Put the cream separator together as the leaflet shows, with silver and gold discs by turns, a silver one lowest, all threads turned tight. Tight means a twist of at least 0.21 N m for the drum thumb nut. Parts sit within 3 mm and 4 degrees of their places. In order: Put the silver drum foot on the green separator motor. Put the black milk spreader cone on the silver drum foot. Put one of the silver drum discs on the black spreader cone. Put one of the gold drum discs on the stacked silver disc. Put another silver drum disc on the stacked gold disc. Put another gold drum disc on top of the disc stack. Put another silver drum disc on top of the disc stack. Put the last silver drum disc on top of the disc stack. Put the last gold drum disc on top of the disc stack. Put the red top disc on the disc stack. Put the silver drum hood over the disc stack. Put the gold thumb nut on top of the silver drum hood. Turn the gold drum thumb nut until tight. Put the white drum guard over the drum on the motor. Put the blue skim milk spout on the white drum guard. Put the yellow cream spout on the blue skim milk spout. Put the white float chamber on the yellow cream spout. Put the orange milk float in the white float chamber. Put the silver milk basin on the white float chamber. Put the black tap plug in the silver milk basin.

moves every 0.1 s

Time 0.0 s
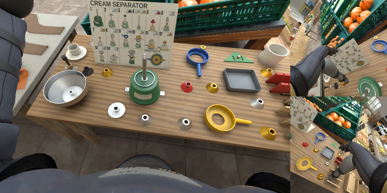C560 R605536298500600500507500600096t515488623i521606624m504606625r487607622l472604602e624515202 L505547368500600500493500400096t515512623i521394624m504394625r487393622l472396602e434531316 E504559

hold
R500497500 L500497500
R500490500e500491500 L500490500e500490500
R500482500e500482500 L500482500e500482500
R499478499e500478500 L499477499e500478500
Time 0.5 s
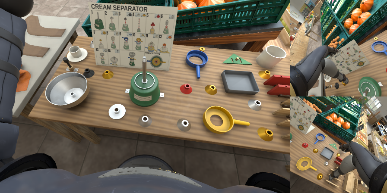C560 R605535298500600500507500600096t515488623i521606624m504606625r487607622l472604602e624515202 L505546368500600500493500400096t515512623i521394624m504394625r487393622l472396602e435532316 E504559

R499479499e500479500 L499479499e500480500
R499484500e501483500 L500485500e499483500
R500493501e501491500 L500494501
hold
L500500500
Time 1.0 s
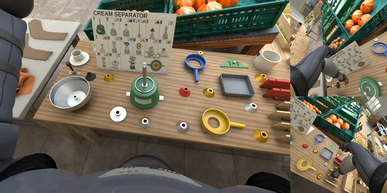C560 R605536299500600500507500600096t515488623i521606624m504606625r487607622l472604602e624515202 L505547368500600500493500400096t515512623i521394624m504394625r487393622l472396602e434531316 E504559

hold
R500499499
E498499
E481494
E451484
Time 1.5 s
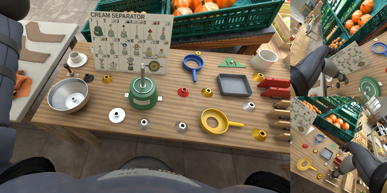C559 R602536302500600500503500600096t515488623i521606624m504606625r487607622l472604602e625515206 L500547368500600500497500400096t515512623i521394624m504394625r487393622l472396602e431532313 E502559

E419474
E398467
E396467
E416473
E448483
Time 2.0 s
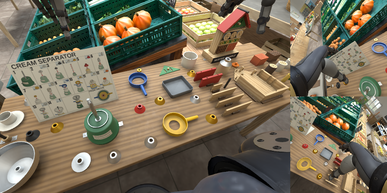C550 R556540340500600500457500590096t515488623i521606624m504606625r487607622l472604602e621519265 L435551350500600500543500410096t515512623i521394624m504394625r487393622l472396602e399535270 E474550

hold
hold
hold
hold
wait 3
R500503502500500501500
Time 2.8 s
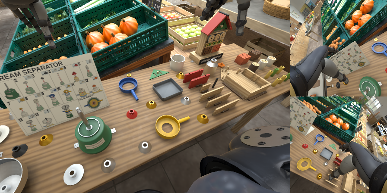C549 R550540343500600500452500588096t515488623i521606624m504606625r487607622l472604602e618519272 L428551346500600500548500412096t515512623i521394624m504394625r487393622l472396602e397536264 E471549

R499509506499500503500
R498516511497500505500
R496524515496500507500e506522517
R491533519496500509500e507531523
R485541520495499511500e505536527
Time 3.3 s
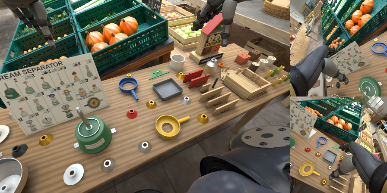C549 R546553350487599494452499587096t515488623i521606624m504606625r487607622l472604602e621528279 L428551346500600500548500412096t515512623i521394624m504394625r487393622l472396602e397536264 E471549

R478547520493498512500e502539531
R470551517493497512500e498541533
R460553513493496511500e494544535
R452553507493494511500e488545538
R446551500493493511500e483543536
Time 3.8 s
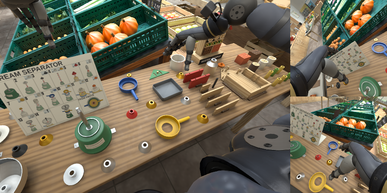C549 R525580356468592478444501583096t515488623i521606624m504606625r487607622l472604602e618551297 L428551346500600500548500412096t515512623i521394624m504394625r487393622l472396602e397536264 E471549

R443547493493492509500e480540534
R442543486494492508500e476536531
R444535482495492507500e474530528
R450529479496492506500e475526523
R458522480497492505500e479520518
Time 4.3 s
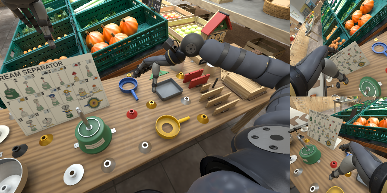C549 R496600347461584463432501573096t515488623i521606624m504606625r487607622l472604602e606570314 L428551346500600500548500412096t515512623i521394624m504394625r487393622l472396602e397536264 E471549

R467517482497494504500e482515514
R478511487498496503500e487510509
R488505492
hold
hold
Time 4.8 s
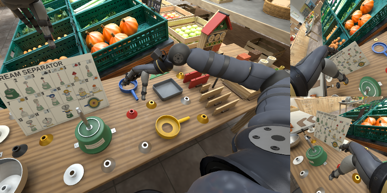C549 R487604342460582459428500569096t515488623i521606624m504606625r487607622l472604602e599575318 L428551346500600500548500412096t515512623i521394624m504394625r487393622l472396602e397536264 E471549

hold
hold
L496502496
L492504491
L485508482501502498500
L478511473502503496500
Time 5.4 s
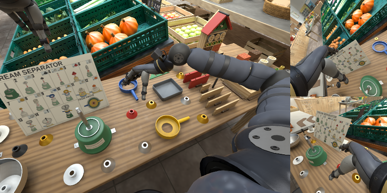C549 R487604342460582459428500570096t515488623i521606624m504606625r487607622l472604602e599575318 L425553342501600501547500412096t515512623i521394624m504394625r487393622l472396602e392538261 E471549

L471514466503504494500
L468516463503506494500
L467517462503507493500
L468517462503507492500
L468516462502506492500e474520445
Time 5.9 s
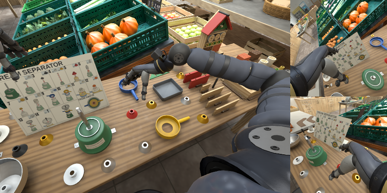C549 R487604342460582459428500570096t515488623i521606624m504606625r487607622l472604602e600575318 L409561323513599506538501407096t515512623i521394624m504394625r487393622l472396602e373552237 E471549

L468516462502506492500
L468516462502506492500
L468515463502506493500
L471514466502505494500
L475512471501504496500
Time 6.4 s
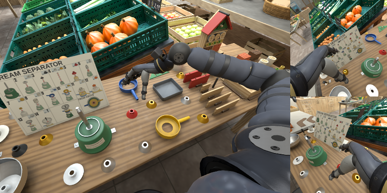C549 R487604342460582459428500570096t515488623i521606624m504606625r487607622l472604602e600575318 L393569304527596508528501404096t515512623i521394624m504394625r487393622l472396602e366560208 E471549

L483508479500502498500
L490505488
L496502495
hold
L500500500
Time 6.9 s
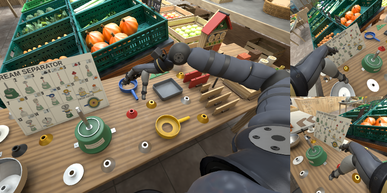C549 R487604342460582459428500570096t515488623i521606624m504606625r487607622l472604602e600575318 L387572297529595508526500403096t515512623i521394624m504394625r487393622l472396602e365561199 E471549

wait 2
Li499500500m500507500r500502500
Li497500500m500533494r500520501l501508504
Li495500500m501555473r501552487l503537506
Lm502550457r502562457l507561486
Li497500500m502527461r502541448l506552460
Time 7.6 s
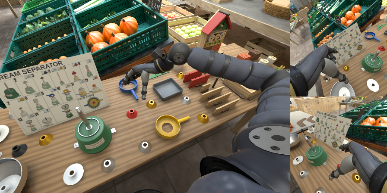C549 R487604342460582459428500570096t515488623i521606624m504606625r487607622l472604602e600575318 L387572297529595508526500403073t515512623i516396624m505453591r489456593l476449599e365561199 E471549

Lr502513462l504526456
Lm500502493r501501488l501503475
Lm500500495r500500498l500500492
Lr500499497
Ri499500500m500493500r500499500 Ll500500498
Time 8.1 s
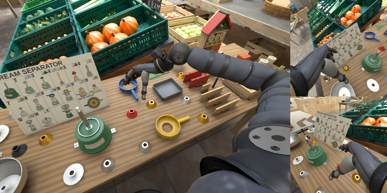C549 R487604342460582459428500570096t515488623i521606624m504606625r487607622l472604602e600575318 L387572297529595508526500403072t515512623i515395624m506456575r490460568l479462563e365561199 E471549

Ri497500500m500467494r500480501l501492504 Lr500500498
Ri495500500m501445473r501448487l503463506 Lr500500499l500500498
Ri495500500m502450457r502438457l507439486 Ll500500498
Rm502473461r502459447l506448460
Rl504474456
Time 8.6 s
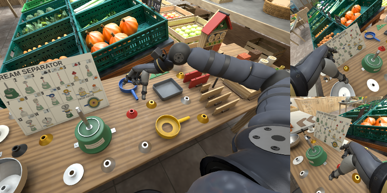C549 R487604342460582459428500570072t515488623i515605624m506544581r489540575l479539578e600575318 L387572297529595508526500403072t515512623i515395624m506456575r490459566l478461560e365561199 E471549

Rm500497492r501499488
Rm500500495r501500498
Rr500500498l501500498
Rl501500498 B500500498
Rr500500498l500501497 B501500492
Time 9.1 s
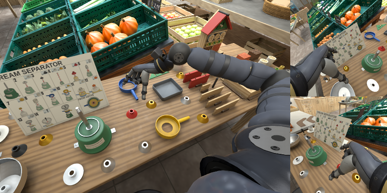C549 R487604342460582459428500570072t515488623i515605624m506544575r490540568l479538562e599575318 L387572297529595508526500403072t515512623i515395624m506456575r490459566l478461560e366561198 E471549

Rr500500498 B502500484
B504500475
L501500502 B505500466
R501500501 B506500458
B506500451
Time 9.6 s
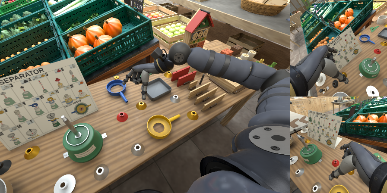C549 R488604342460582459428500570072t515488623i515605624m506544575r490540566l479539560e598575319 L388572297529595508526500403072t515512623i515395624m506456575r490459566l478461560e366561196 E471549

R502500500 L501500500500501500500 B507500445
B509499439
B510499433
L500500502 B510499429
B510499425
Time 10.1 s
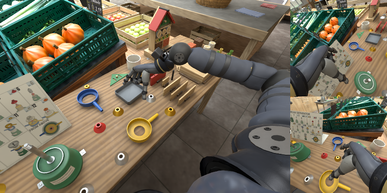C549 R488604342460582459428500570072t515488623i515605624m506544575r490540566l479539560e598575320 L388572298529595508525500403072t515512623i515395624m506456575r490459566l478461560e366561195 E471549

B511499422
B511499419
R501500500 B511499417
L501500500 B512499417
B512499418
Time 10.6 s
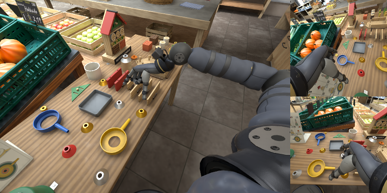C549 R488604342460582459428500570072t515488623i515605624m506544575r490540566l479539560e597575320 L388572298529595508525500403072t515512623i515395624m506456575r490459566l478461560e366561194 E471549

B511499419
B511499420
B511499424
B510499428
B509499433
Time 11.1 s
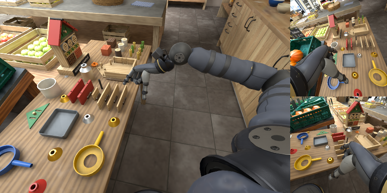C549 R488604342460582459428500570072t515488623i515605624m506544575r490540566l479539560e598575319 L388572298529595507525500403072t515512623i515395624m506456575r490459566l478461560e366561195 E471549

B508499438
B508499444
R499500499 B507499450
L499500499 B506499458
B504499466
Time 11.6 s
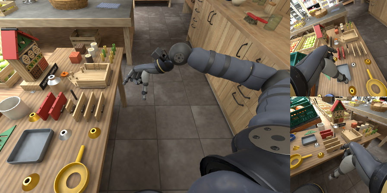C549 R488604342460582459428500570072t515488623i515605624m506544575r490540566l479539560e599575318 L388572297529595507525500403072t515512623i515395624m506456575r490459566l478461560e366561197 E471549

B503499474
L500499498 B502499481
R499499499 B502499490
L499500499 B497500497
B486499500
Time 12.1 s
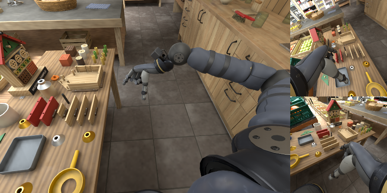C549 R488604342460582458428500570072t515488623i515605624m506544575r490540566l479539560e600575317 L388572297529595507525500403072t515512623i515395624m506456575r490459566l478461560e365561199 E471549

B471500500
L502497494501499500500 B458500497
B448500495
B443500497
B441500497
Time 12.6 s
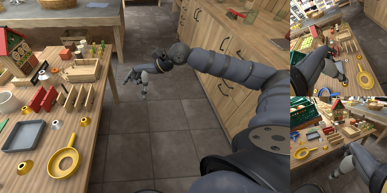C549 R487604342460582459428500570072t515488623i515605624m506544575r490540566l479539560e598575321 L387571297529595508526500403072t515512623i515395624m506456575r490459566l478461560e363561202 E471549

B444500497
L499501501 B452500498
B463500498
B476500498
B490500499
